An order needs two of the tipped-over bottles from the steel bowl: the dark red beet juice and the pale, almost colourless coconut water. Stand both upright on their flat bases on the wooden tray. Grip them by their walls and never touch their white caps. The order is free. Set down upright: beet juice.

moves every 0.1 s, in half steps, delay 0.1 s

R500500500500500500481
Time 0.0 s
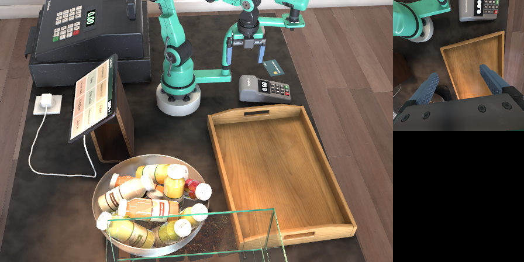C546 R538717528500600500600500510076

R495502494500506500500
R485504483499514498500
R472506469500526496500
R459506458499538494500
R448508445497548495500
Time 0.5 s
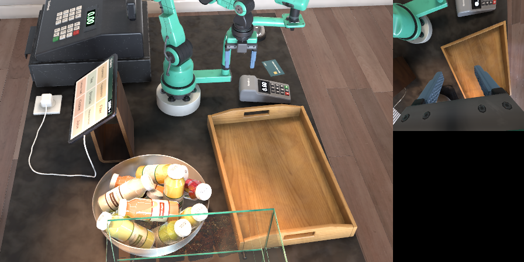C546 R532718522503600499600497491057

R441508435496554493500
R433508428496558493500
R430508425495560494500
R424508419494562492500
R423508417492560493500
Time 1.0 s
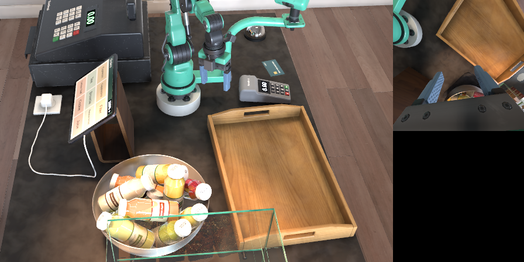C546 R516720504508600494583490445057

R419508413492558493500
R415508408490554494500
R414506407490550494500
R414506407490546494500
R415508408490542494500
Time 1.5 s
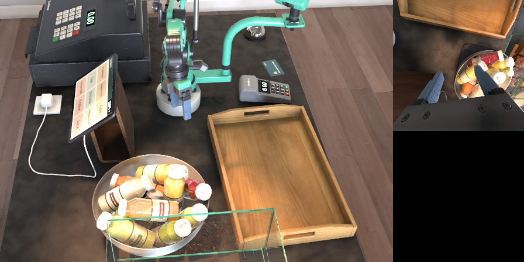C546 R491723478509598481540479411057

R415508408488538495500
R414508407488536495500
R414508407488532495500
R423510417491526495500
R444510436492520497500
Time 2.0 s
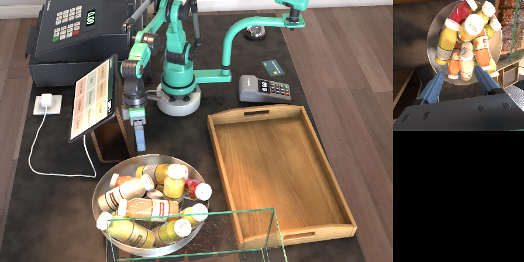C546 R468725454506595470509469405057

R464512455493514499500
R483514475
R496514487
R502510495500500500500
hold
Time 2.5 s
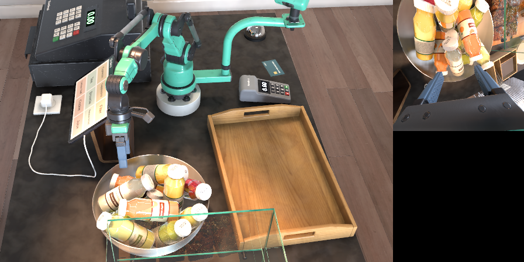C546 R463728447505594466503466406057

hold
R500500500
hold
hold
R505512497506496504500
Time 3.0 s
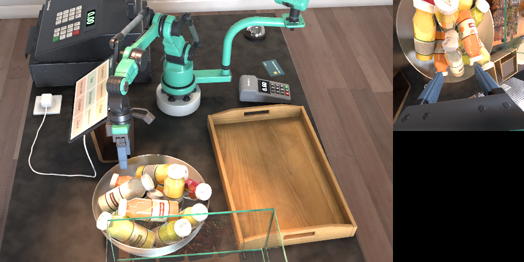C546 R464728447505594466503466406057

R510524493513492509500
R512532492521488514500
R515538490525484519500
R514542488526484521500
R514544488526486521500
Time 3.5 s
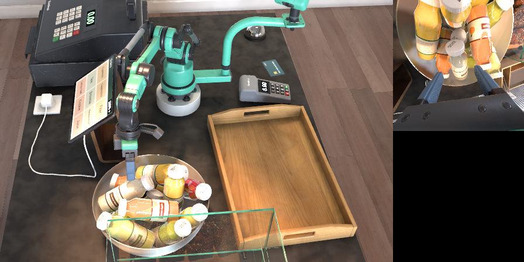C546 R467738444494599485518486403057

R508548494522490518500
R503552496520494513500
R498544496512498507500
R496534497
R496526500
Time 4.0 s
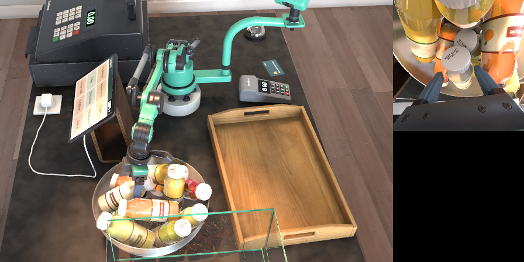C546 R468750443484599499523503403057

R496518500
R498510501
R500504500
hold
hold
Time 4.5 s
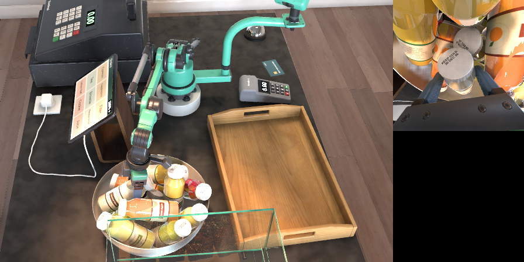C546 R467752443484599499523503403057

R500500500500500500485
hold
hold
hold
hold
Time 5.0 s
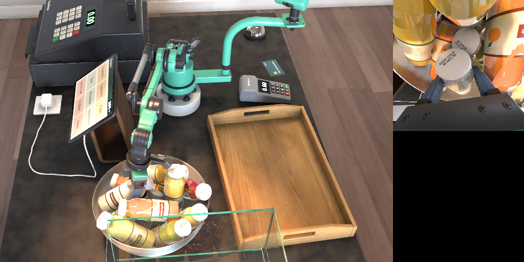C546 R467752443484599498523502403049

hold
hold
R499500503500500500490
hold
hold
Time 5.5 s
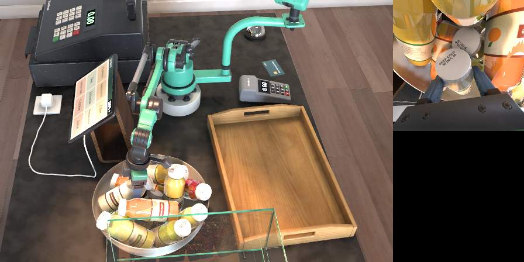C546 R467752443484599498523501403049

R503484505
R507464510
R513442513
R519426520
R532424538497502495500
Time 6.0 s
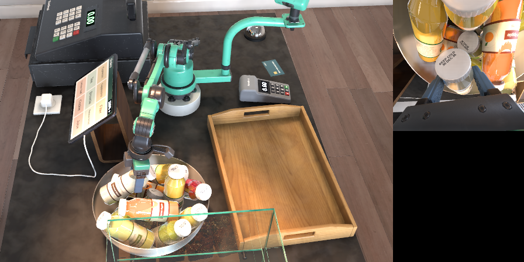C546 R470741446484599498523502403049

R545432556494506487500
R557440570491508482500
R564452575489508478500
R572466574490508476500
R585474572491506473500
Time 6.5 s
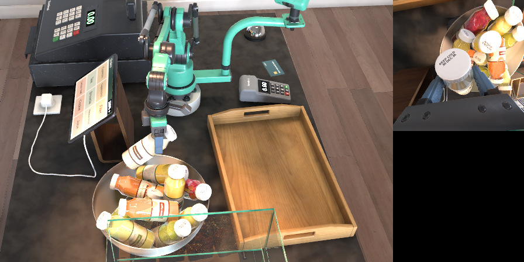C546 R486726465502600491516490402049

R593488561494500474500
R600500553494498474500
R603508545496496473500
R608514543497492472500
R606520539500490473500
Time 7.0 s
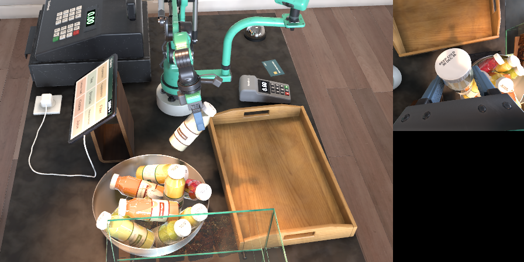C546 R513727479527595486515482403049

R608522538502490472500
R608524534505490473500
R609526531505490475500
R609528531507488474500
R608530529510488475500
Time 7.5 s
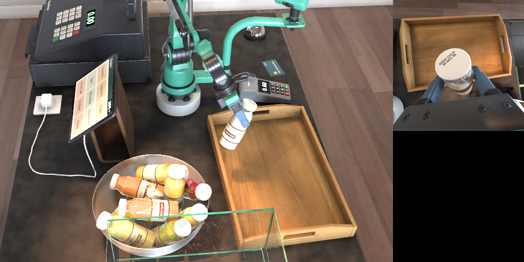C546 R543734490550586495520482404049

R605530528513490476500
R607532532513490476500
R607532532515492477500
R604534529518494478500
R594544527521496479500
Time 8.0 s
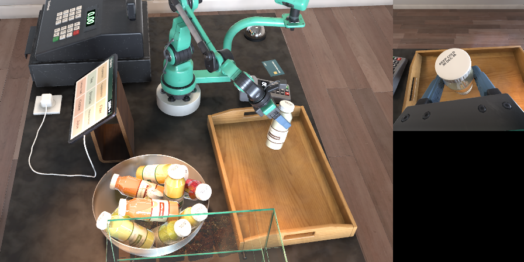C546 R572743498568573511525491404049

R580554523521498479500
R549556514513502487500
R518550505506504495500
R502534499503502496500
R499520498
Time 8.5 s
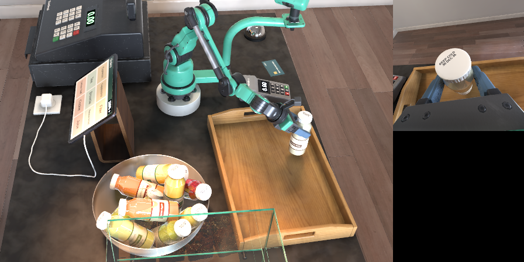C546 R583756502575563517523499403049

hold
R499502498
hold
hold
R500500500
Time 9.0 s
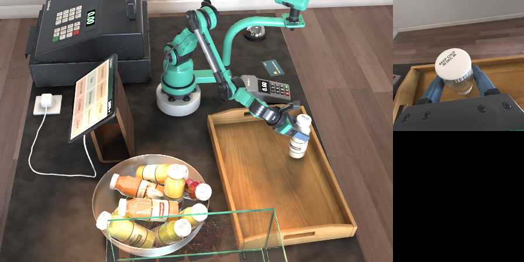C546 R583758502575563518524499403049

R500504500503500501500
R500508500
R500510500503500501500
R500510500
R500510500
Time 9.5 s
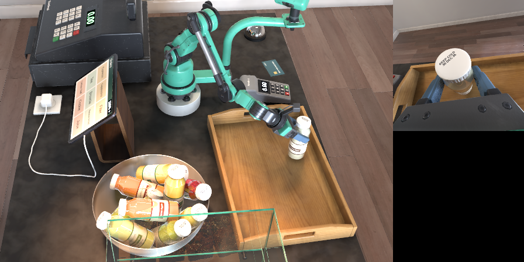C546 R583760502575564519524501403049

R500510500
R500498500
hold
hold
R500500500
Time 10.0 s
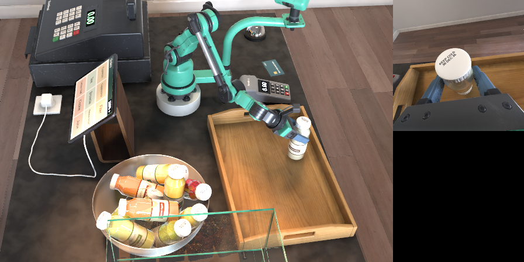C546 R583760502575564519524501403049

hold
hold
R500500500500500500523
hold
hold
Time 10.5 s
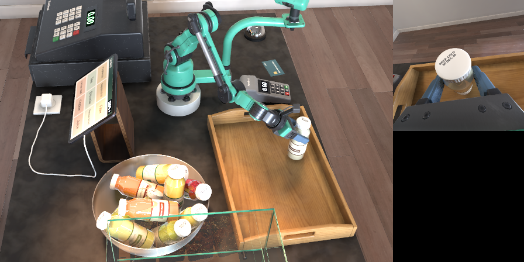C546 R583760502575563519524501403049

hold
hold
hold
hold
hold
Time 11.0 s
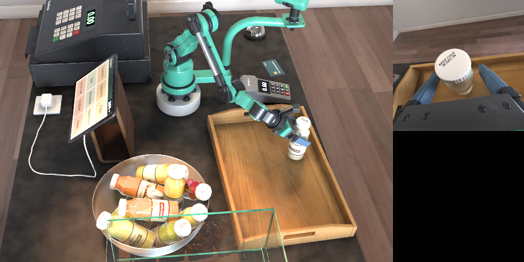C546 R583760502575564519524501403072

hold
R492492497
R481484494
R467474492
R456464488498498501500
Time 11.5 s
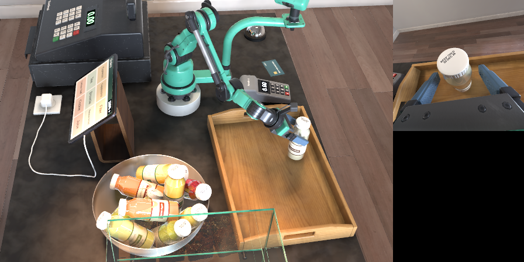C546 R579757501575564519524501403072

R446454476487494500500
R437452462473488500484
R436460451457482503500
R439470445448476508500
R439476443444470510500
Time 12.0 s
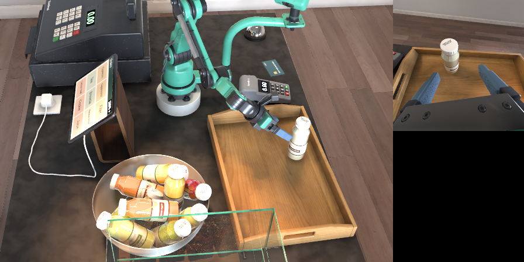C546 R564746491572569510534478409072

R439478443445468511500
R438478446447468515500
R438478446448466517500
R436478447452464519500
R435478445453462523500
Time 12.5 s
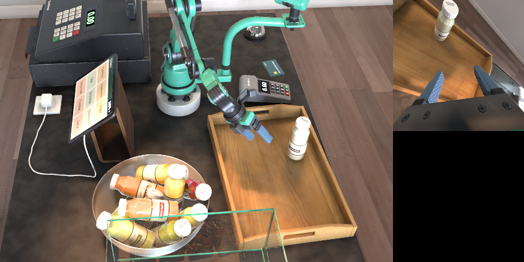C546 R544739474560580493567445449056

R436478447456460524500
R434476448457458526500
R434478448460456527500
R434478448462454528500
R435478450466454530500
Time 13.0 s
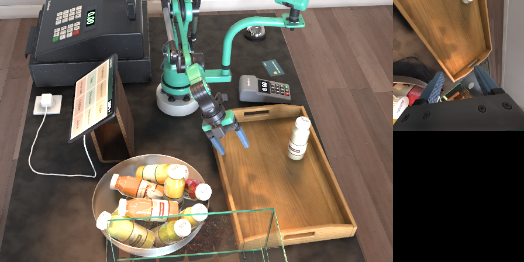C546 R526733460545587482589455503056

R437478449469452531500
R437480449473450531500
R435480450476450532500
R439480452477450531500
R442482455479450530500
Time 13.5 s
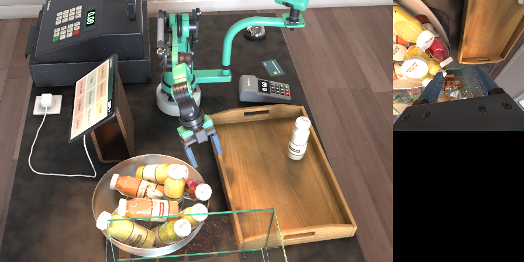C546 R509727446528593476584488552056

R453486463484458526500
R465494475488468521500
R484504486494478514500
R498512496497486508500
R503512501
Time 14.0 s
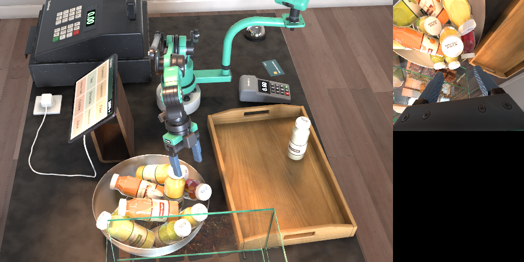C546 R501726440519595474567507574056

R501508502
R500504500
R500502500
hold
hold
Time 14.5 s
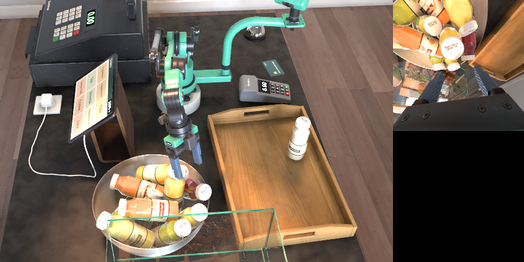C546 R501727440519595474566507574056

R506516504507500501500
R510536506514500502500
R513552509522498505500
R517558512525500505500
R517560512525500510500
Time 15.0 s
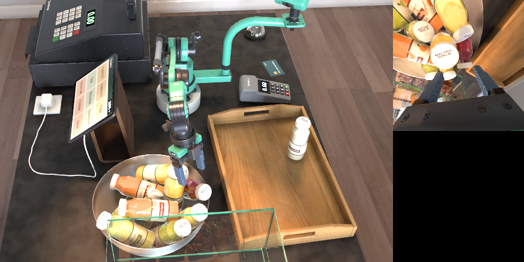C546 R504736441517598487566499575056

R514558511524502513500
R510552506518504514500
R506542504511502513500
R504532503506496504500
R501524502505492493500
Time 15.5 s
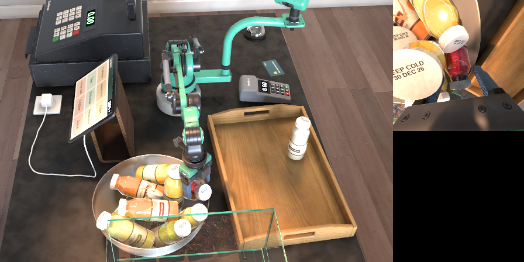C546 R507751443507600503567493574056

R500516500505492488500
R500510500504494489500
R500506500503496492500
hold
hold
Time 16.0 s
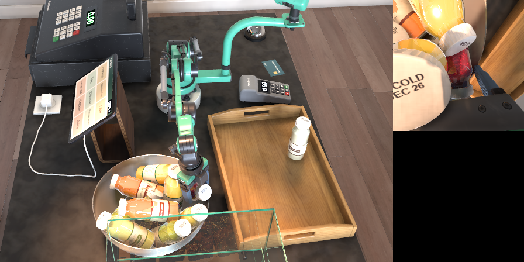C546 R507753444514599507562486577056

hold
R500502500500500500489
hold
hold
R500500500
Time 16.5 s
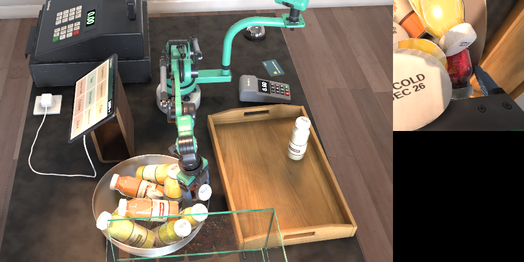C546 R507753444515599507562485577049

hold
hold
R500500500500500500493
hold
R500500500500500500504
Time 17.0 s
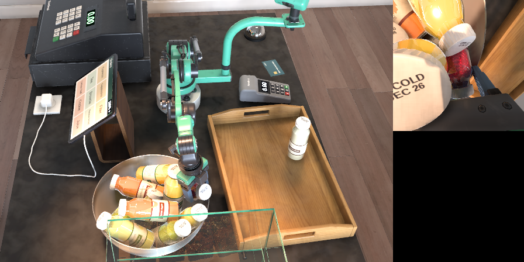C546 R507753444515599507562485577049

hold
hold
hold
hold
hold
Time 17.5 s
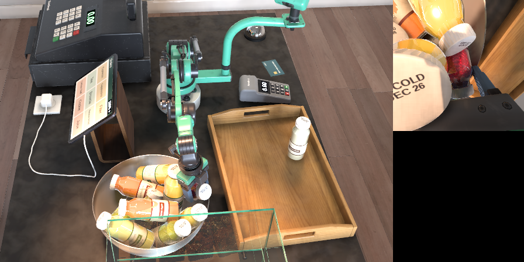C546 R507753444515599507562485577049

R501498497497500499500
R504494496496500500500
R505490493493500499500
R509486491491498500500
R509484491490498498500
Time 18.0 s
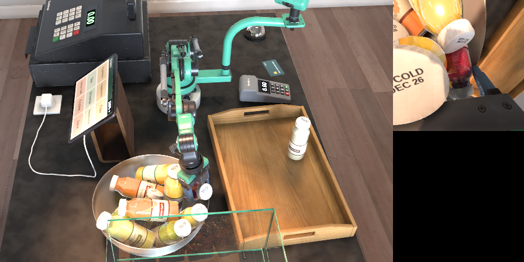C546 R508752443515599503563488577049

R512484492490498498500
R510488493
R506492495496500500510
R505498497496500500509
hold
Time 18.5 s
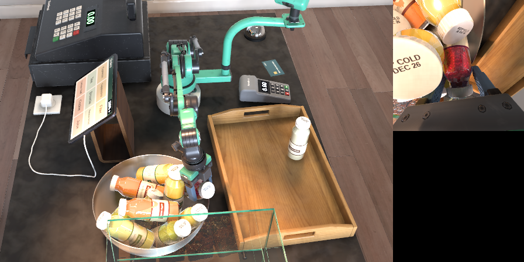C546 R509749441515599498563492578053

hold
R500498500
hold
hold
R500500500
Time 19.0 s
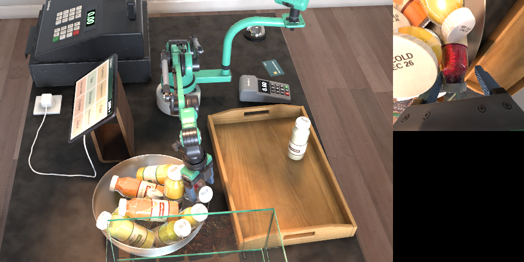C546 R509749441515599498562492578058

hold
hold
R496502497502508499500
R494504496503518501500
R492504497504522503500
